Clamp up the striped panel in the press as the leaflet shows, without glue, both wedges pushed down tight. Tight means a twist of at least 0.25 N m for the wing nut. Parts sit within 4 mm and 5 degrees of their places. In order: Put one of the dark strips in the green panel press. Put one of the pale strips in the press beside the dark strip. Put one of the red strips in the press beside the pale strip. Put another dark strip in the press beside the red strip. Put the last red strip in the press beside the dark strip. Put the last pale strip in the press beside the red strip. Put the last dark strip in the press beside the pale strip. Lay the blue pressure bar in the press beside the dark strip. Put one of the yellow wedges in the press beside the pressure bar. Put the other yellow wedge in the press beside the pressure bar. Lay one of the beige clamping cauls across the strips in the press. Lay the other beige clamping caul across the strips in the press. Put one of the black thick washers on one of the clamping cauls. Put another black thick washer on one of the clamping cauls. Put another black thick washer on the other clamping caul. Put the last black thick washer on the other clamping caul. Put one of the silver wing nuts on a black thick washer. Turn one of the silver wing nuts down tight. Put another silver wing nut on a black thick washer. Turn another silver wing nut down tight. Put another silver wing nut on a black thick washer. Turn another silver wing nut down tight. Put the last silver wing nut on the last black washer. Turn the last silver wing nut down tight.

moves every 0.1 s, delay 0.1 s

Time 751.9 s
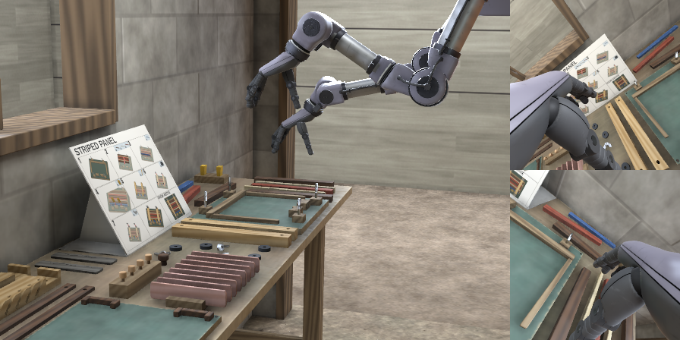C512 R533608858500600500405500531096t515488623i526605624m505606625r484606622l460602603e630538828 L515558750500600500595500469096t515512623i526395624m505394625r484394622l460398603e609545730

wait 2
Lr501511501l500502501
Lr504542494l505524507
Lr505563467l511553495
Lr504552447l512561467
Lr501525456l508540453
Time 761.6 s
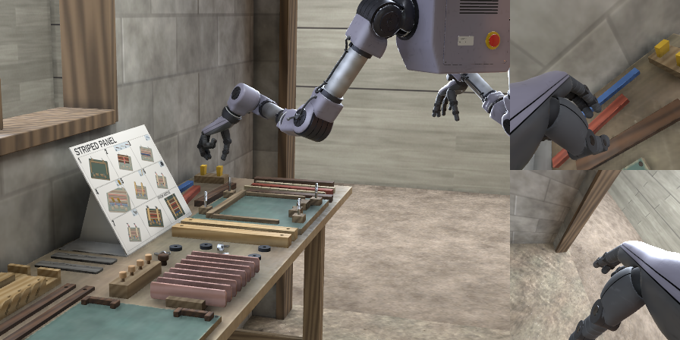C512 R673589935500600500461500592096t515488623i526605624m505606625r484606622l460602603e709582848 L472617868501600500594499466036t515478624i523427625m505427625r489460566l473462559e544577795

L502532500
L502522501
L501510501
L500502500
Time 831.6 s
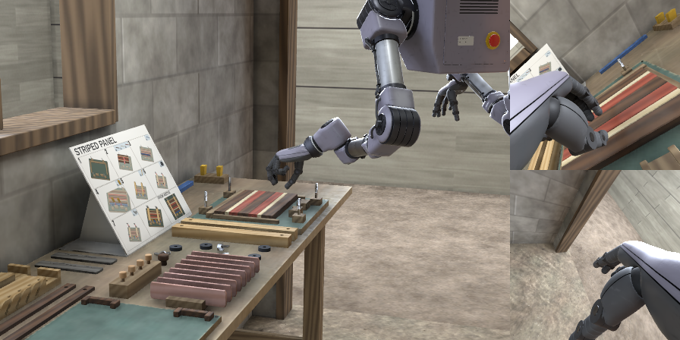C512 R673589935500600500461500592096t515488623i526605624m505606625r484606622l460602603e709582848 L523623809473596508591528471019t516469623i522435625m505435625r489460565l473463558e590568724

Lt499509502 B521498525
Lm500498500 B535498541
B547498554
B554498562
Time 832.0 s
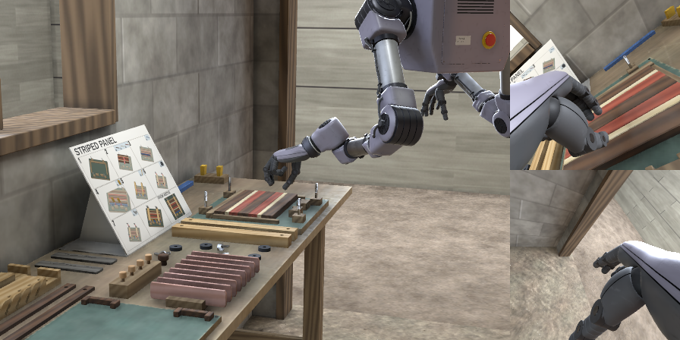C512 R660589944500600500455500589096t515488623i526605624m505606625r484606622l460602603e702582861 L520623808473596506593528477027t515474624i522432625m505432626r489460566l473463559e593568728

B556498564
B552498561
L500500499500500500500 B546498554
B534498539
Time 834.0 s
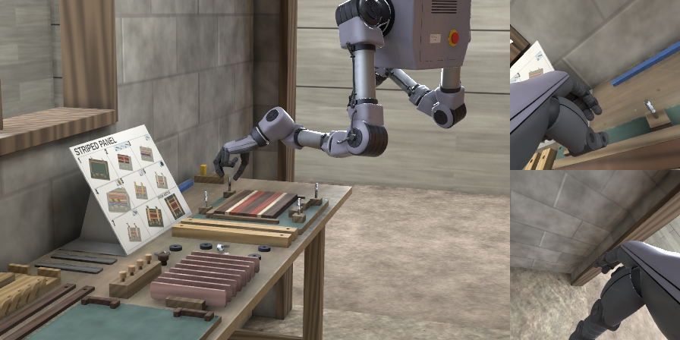C512 R604589975500600500433500574096t515488623i526605624m505606625r484606622l460602603e667582905 L481621831476597502597524493027t515474624i522432625m505432625r489460566l473463559e576585773

L463500541500505498500
L463501541500504498500
L463501540499504499500
L463501540499505499500
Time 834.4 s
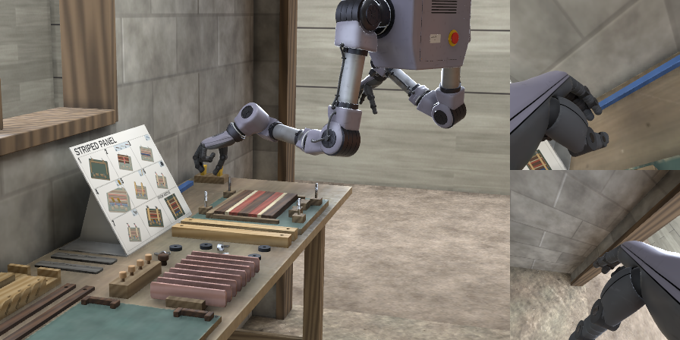C512 R604589975500600500433500574096t515488623i526605624m505606625r484606622l460602603e667582905 L465621850480598503597520486027t515474624i522432625m505432625r489460566l473463559e560587792

L463502541500505498500
L464502539500504498500
L466504538500504499500
L473511531500504499500
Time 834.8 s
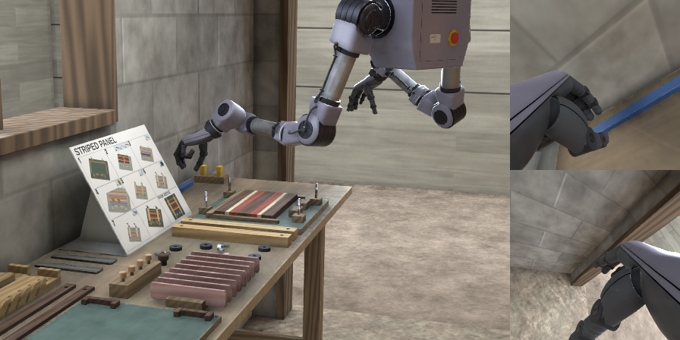C512 R604589975500600500433500574096t515488623i526605624m505606625r484606622l460602603e667582905 L449622867484599503596517479027t515474624i522432625m505432625r489460566l473463559e545583811

L481519520
L491523509500501500500
L499522502
L501514499
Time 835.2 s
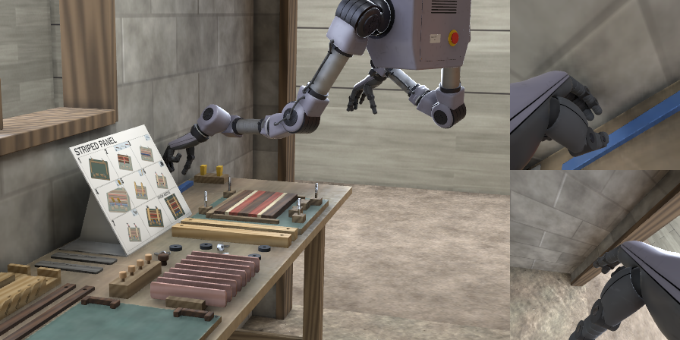C512 R604589975500600500433500574096t515488623i526605624m505606625r484606622l460602603e667582905 L440629878485599503596515475027t515474624i522432625m505432625r489460566l473463559e536576823

L501505499
hold
hold
hold
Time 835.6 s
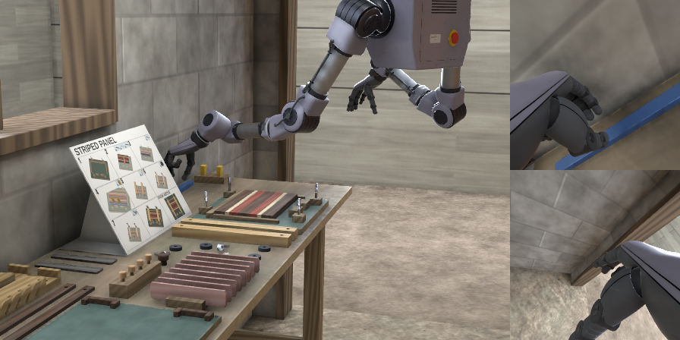C512 R604589975500600500433500574096t515488623i526605624m505606625r484606622l460602603e667582905 L440632877485599504596516475027t515474624i522432625m505432625r489460566l473463559e537576823

hold
L499509500
L497517500501500500500
L498521501
L498521500
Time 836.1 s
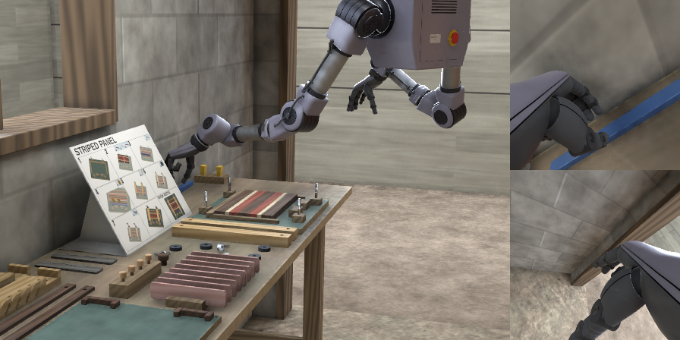C512 R604589975500600500433500574096t515488623i526605624m505606625r484606622l460602603e667582905 L440636877485599504596516475027t515474624i522432625m505432625r489460566l473463559e536576824

L499518500500499500500
L500513500
L500507501
hold
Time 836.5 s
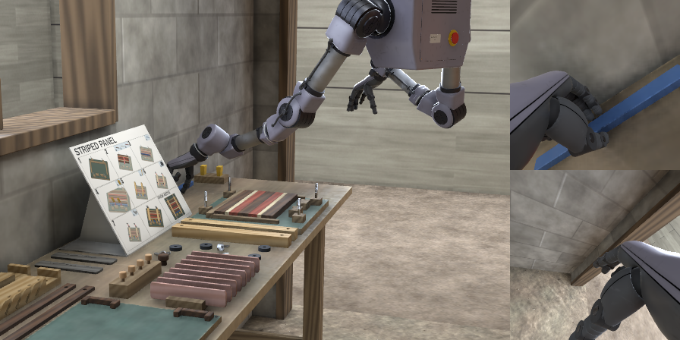C512 R604589975500600500433500574096t515488623i526605624m505606625r484606622l460602603e667582905 L439644878485599504596516476027t515474624i522432625m505432625r489460566l473463559e533573827

hold
hold
Lt501496500i500502500m500503500
Lt501494500i500504500m500505500
Lm500505500
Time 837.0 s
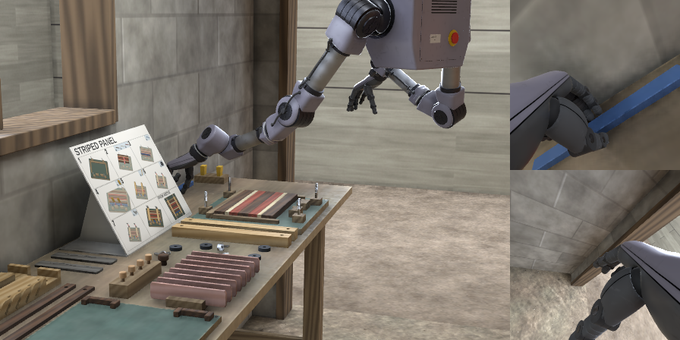C512 R604589975500600500433500574096t515488623i526605624m505606625r484606622l460602603e667582905 L439644878485599504596515476026t515474624i522433625m505433625r489460566l473463559e533573828

Lt500495500i500504500m500505500
Lt500501500i500504500m500500499
Li500504500
Lt501492498i500502499m500504498
Lt502478493i499508497m500511496r500500497l500500498
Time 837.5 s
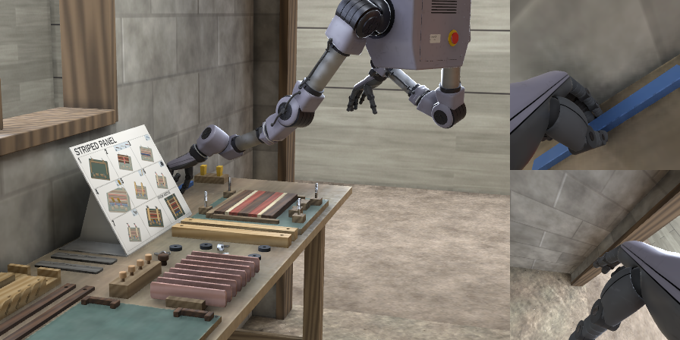C512 R604589975500600500433500574096t515488623i526605624m505606625r484606622l460602603e667582905 L439644878485599504596516476020t515472624i522437626m505436625r489460566l473463559e533573828

Lt504466486i499514494m500517493
Lt504464484i499517494m500518492r500500497l500500497
L500493499r500500497
L500479499r500500497l500500498
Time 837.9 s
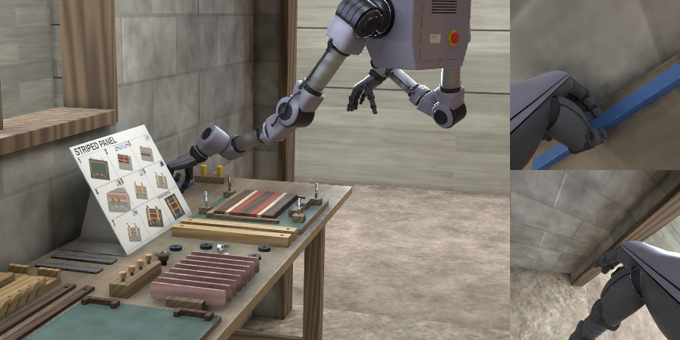C512 R604589975500600500433500574096t515488623i526605624m505606625r484606622l460602603e667582905 L439644878485599504596515476016t514469624i522437625m505437625r489460563l473462557e533573828

L500464499l500500498
L501453499t505466484r500500497l500500498
L509453493
L523461482500501501500r500499497l500499498
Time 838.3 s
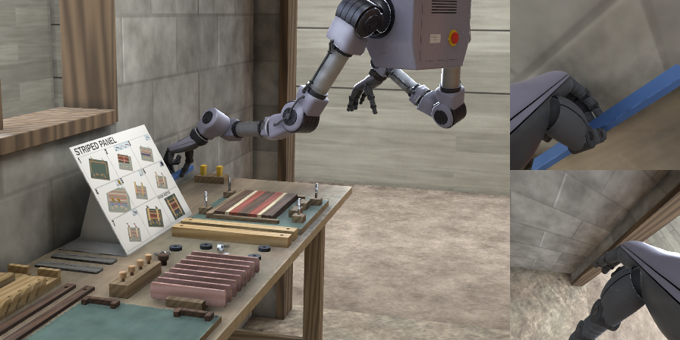C512 R604589975500600500433500574096t515488623i526605624m505606625r484606622l460602603e667582905 L440627877484599504596516476016t514468624i522437625m505437625r489460559l473463555e536576823

L536475472
L543489466500501502500
L544496465500501502500r500499499l500499498
L546498463499501501500
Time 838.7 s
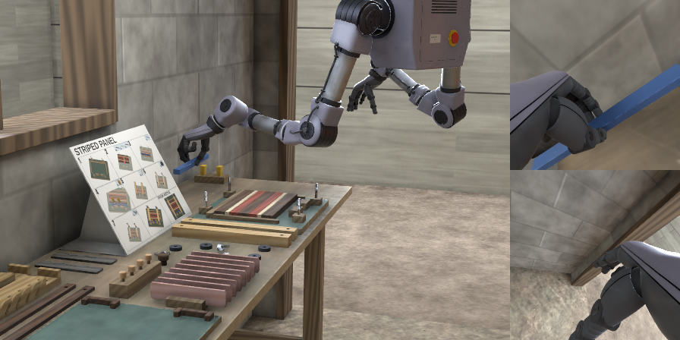C512 R604589975500600500433500574096t515488623i526605624m505606625r484606622l460602603e667582905 L455618865482598505595519475016t514468624i522437625m505437625r488459557l473462553e548584808

L546498464499501501500
L545499464500501502500t505467485r500499499l500499499
L545500464500501502500
L546500463500501502500
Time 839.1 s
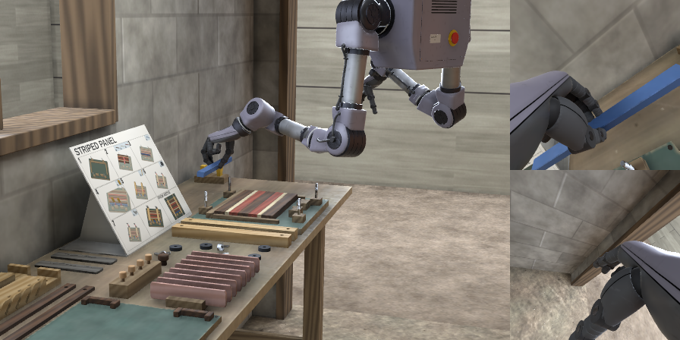C512 R604589975500600500433500574096t515488623i526605624m505606625r484606622l460602603e667582905 L475617849479598505594522473016t514468624i522437625m505437625r488458556l472460551e566588789

L546500464
L546501464500501501500
L545502465500501502500
L546503464500501502500
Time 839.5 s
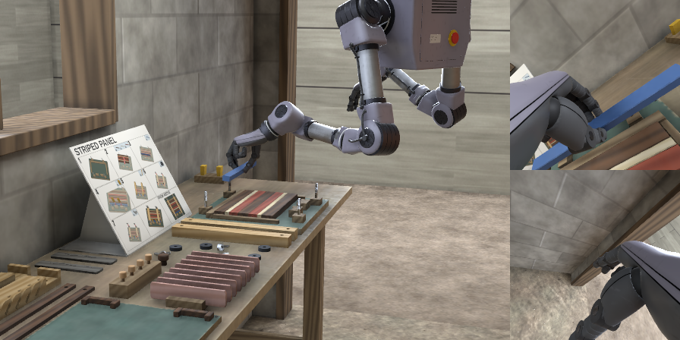C512 R604589975500600500433500574096t515488623i526605624m505606625r484606622l460602603e667582905 L495617833476597505593524472016t515468624i522437625m505437625r488457556l472460551e586583771

L545503464500501502500
L545503464500501502500
L545504464
L545504465500501502500
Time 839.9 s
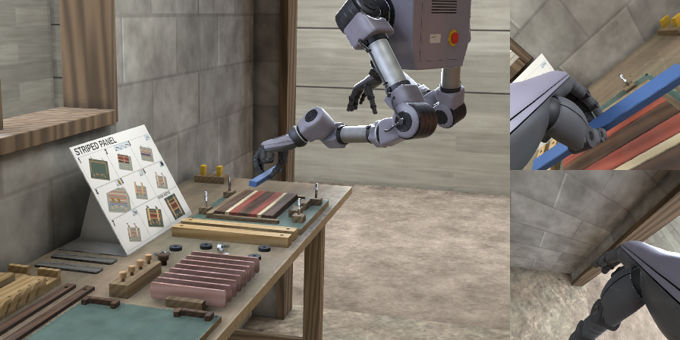C512 R604589975500600500433500574096t515488623i526605624m505606625r484606622l460602603e667582905 L515618817473596505592527471016t515468624i522437625m505437625r488457556l472460551e607569755

L537511471
L526524479
L513529490
L505527496
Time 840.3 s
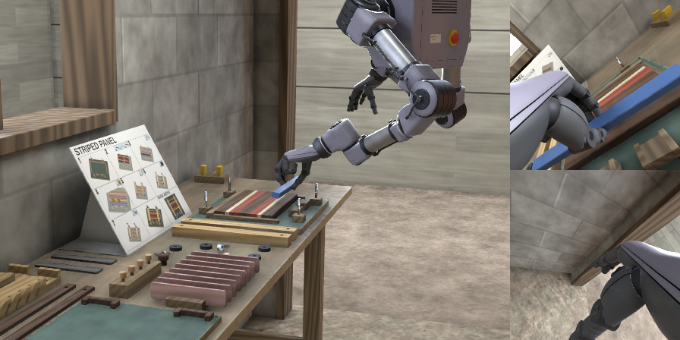C512 R604589974500600500433500574096t515488623i526605624m505606625r484606622l460602603e667582905 L529625806471596505591529470016t515468624i522437625m505437625r488457556l472460551e615553743

L501520499
L499509500
hold
hold
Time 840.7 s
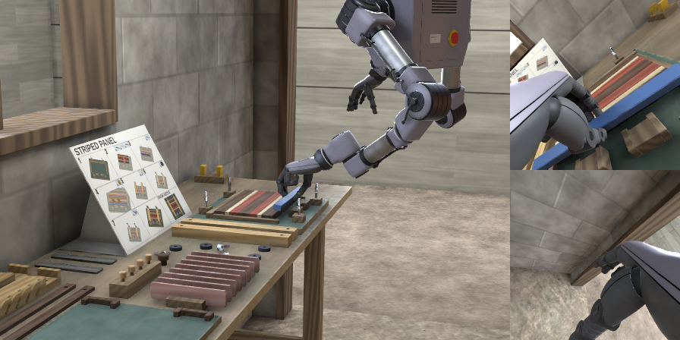C512 R604589975500600500433500574096t515488623i526605624m505606625r484606622l460602603e667582905 L529632806471596505591529470016t515468624i522437625m505437625r488457556l472460551e612555742

L501504500500500502500
L501509500501501504500
L502511500501501505500
L502510500501500504500
